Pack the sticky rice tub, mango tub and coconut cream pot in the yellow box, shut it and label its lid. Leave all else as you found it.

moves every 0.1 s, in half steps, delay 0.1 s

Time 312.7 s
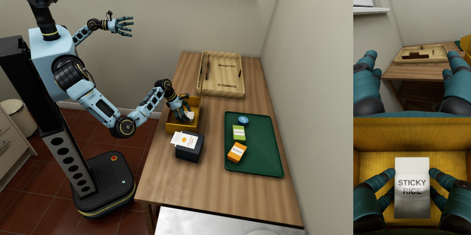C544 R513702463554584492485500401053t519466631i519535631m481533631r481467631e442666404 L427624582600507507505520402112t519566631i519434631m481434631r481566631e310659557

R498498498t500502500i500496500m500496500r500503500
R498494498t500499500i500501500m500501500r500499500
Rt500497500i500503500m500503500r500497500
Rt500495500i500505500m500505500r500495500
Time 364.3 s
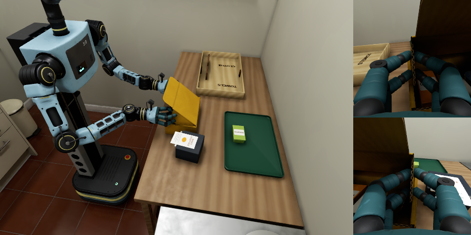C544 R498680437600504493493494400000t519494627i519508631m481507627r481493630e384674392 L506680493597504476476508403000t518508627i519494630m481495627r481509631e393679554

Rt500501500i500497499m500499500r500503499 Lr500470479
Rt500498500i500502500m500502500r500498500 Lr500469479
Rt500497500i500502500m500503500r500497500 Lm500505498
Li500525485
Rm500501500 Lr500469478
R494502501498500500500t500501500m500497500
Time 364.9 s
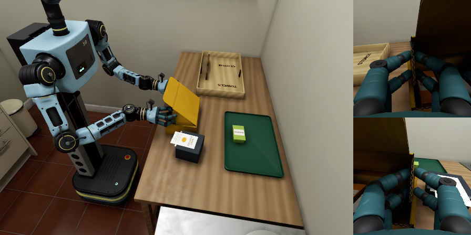C544 R498680437600505493493492401003t519491627i519510631m481510627r481490631e384673392 L507680493597504476476508403000t518508627i519494630m481495627r481509631e393679553

R482506501494500503500e478506504 L500510502
R462508503e455514510
R436504506494498503500e427518514 Lm500505498r500468477
R418492507489496504500t500493503i500495500m500504504r500499500e415512504
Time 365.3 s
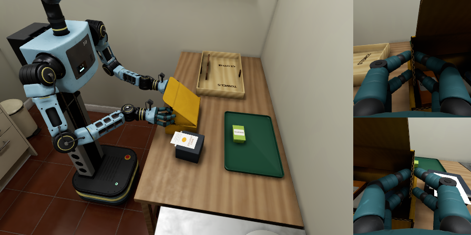C544 R495681437600506493494490401003t519491627i519510631m481507627r481489631e381674393 L507680493597504476476508403000t518508627i519494630m481495627r481509631e393679553

R411472504476492511500
R421452504461488518500t500494503i500495500m500502503 Lm500504498r500468476
R439436509446482524500i500497500m500498501
R457430520436478530500i500498500m500497501e540466444
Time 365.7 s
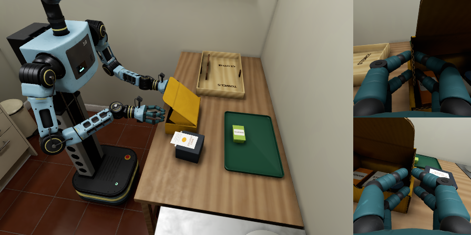C544 R480676438599513497500474403005t519485631i519506631m481510630r481488631e369673387 L507680493597504476476508403000t518508627i519494630m481495627r481508631e394679553

R474428533431476533500t500499500m500496500e575472466
R485430550429476536500m500496500r500499500e601482495 Li500525485
R495432562429474536500t500505498i500492496m500493497r500507497e621490528
R503436573429474536500t500502500i500499500m500498500r500501500e637488556 Lm500504499
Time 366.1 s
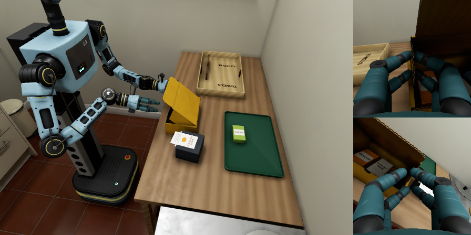C544 R475665442596529501517445419005t519484631i519504631m481507631r481488631e378670383 L507680493597504476476508403000t518507627i519494630m481494627r481508631e394679553

R508442578429474536500t500504501i500501501m500499501r500503501e644480577
R513446581429474536500t500503501e645464593
R518450584429474536500t500505500r500504500e639450600
R521456580433476533500t500506500i500501500r500505500 Lt500496498
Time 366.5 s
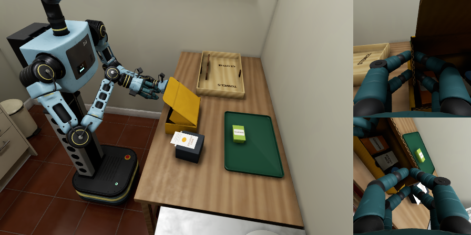C544 R476656455588548498541423451000t519488631i519503631m481505631r481490631e402667395 L507680493597504476476508403000t518507627i519494630m481494628r481508631e393679553

R519466570444480527500t500506500r500505500 Lm500503498
R514476552457486520500t500506500
R507486529476492513500t500504498i500493497m500493497r500507497 Lm500503499
Ri500494497m500494497r500506497
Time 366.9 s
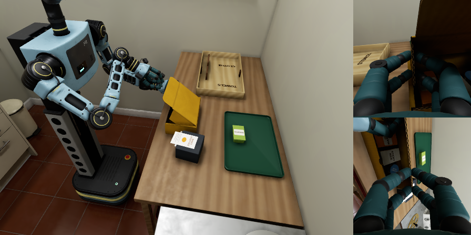C544 R480650467579560489558420486000t519493632i519506632m481506632r481493632e420657410 L507680493597504476476508403000t518508627i519494630m481494627r481508631e393679553

Rt500503498
Rt500504498i500494497m500493497r500507497
hold
hold
Rm500494497r500506497
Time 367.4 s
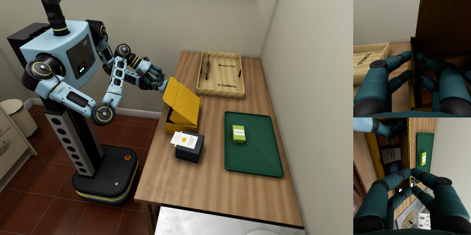C544 R480649468578562487561421490000t519493631i519505631m481505632r481493631e421655413 L507680493597504476476508403000t518508627i519494630m481494628r481508631e393679553

hold
R500500500t500503498 Lt500496499
Rm500495497
Ri500495498
Rt500503499r500505498
Ri500496498
hold
Rm500495498
R502506498 Li500524485
R508512499
R514522497r500504498
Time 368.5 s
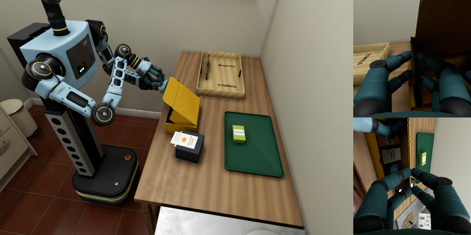C544 R480650468578562487561421490000t519492631i519505631m481506631r481493631e421656413 L507680493597504476476508403000t519508627i519493630m481494628r481508631e393679553

R518528497
R518530497502498500500t500502499i500496498m500496498
R514528497
R504528499
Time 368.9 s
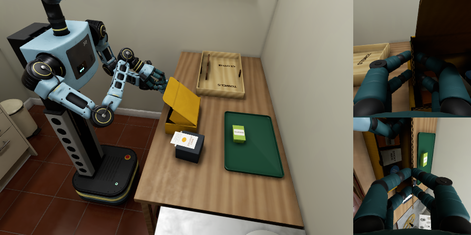C544 R484654468578562487561421490000t519492631i519505631m481506631r481493631e420657411 L507680493597504476476508403000t519507627i519493630m481494628r481508631e393679553

R494530501r500504498 L498512502e495500495
R490540502i500497498 L500512502e495502493
R490548500i500494498m500494498 L500512502m500504498
R494554501r500504498
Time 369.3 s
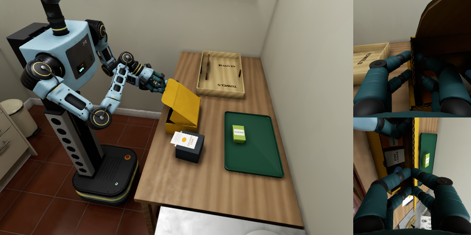C544 R482659468578561488560421490000t519492631i519505630m481506630r481493631e418659410 L507680493597504476476508403000t519507627i519493630m481494628r481508631e393679552

R496554501 Li500524486
R502550500e488510488
R504538499
R506524499t500503499i500496499
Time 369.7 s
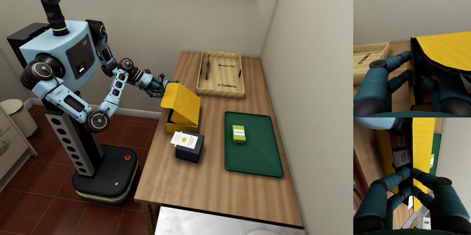C544 R481667468578561488560421490000t519491631i519503630m481504630r481492631e415662408 L507681493597504476476508403000t519507627i519493630m481494628r481508631e392679552

Rt500502499r500504498
R502498498
R500484498m500496498 Lt500497499i500521489r500472481
R500476498 Lt500499499i500509496m500501499r500487493
